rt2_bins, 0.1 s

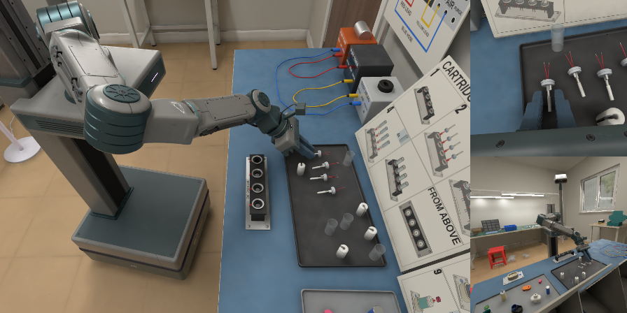R 677 5 21, 72 8 -68, 11 -99 0, 16. Base. Camera 617 -579 652, -18 63 -76, 97 22 -4

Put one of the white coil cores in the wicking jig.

0 128 128 128 128 128 128 218 128 128 128
